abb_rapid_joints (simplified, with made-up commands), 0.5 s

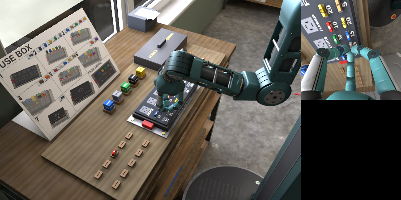R joints -18 -6 119 -38 -97 -117, 361 23 79, 1 1 -100, -57 82 0, 6, tips 0 -16 152, 8 5 153, -7 4 152. Torso joints 750. Base. Camera 192 638 756, 25 -66 -71, -94 -35 -1
MoveAbsJ [-18.4,-6.3,119.0,-38.1,-96.9,-116.7], v10, fine, tool0;
g_MoveTo 6.0;
Set_thumb [0.0,-15.7,152.4];
Set_index [8.4,4.8,152.7];
Set_middle [-7.4,4.3,152.5];
Set_torso [750.3];
Set_base [0.0,0.0,0.0];

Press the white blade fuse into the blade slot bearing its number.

MoveAbsJ [-18.3,-3.1,115.7,-41.6,-105.7,-106.3], v30, fine, tool0;
g_MoveTo 0.0;
Set_thumb [0.0,-11.1,152.1];
Set_index [4.0,2.1,152.4];
Set_middle [-3.5,1.7,152.1];
Set_base [-0.2,0.0,0.0];
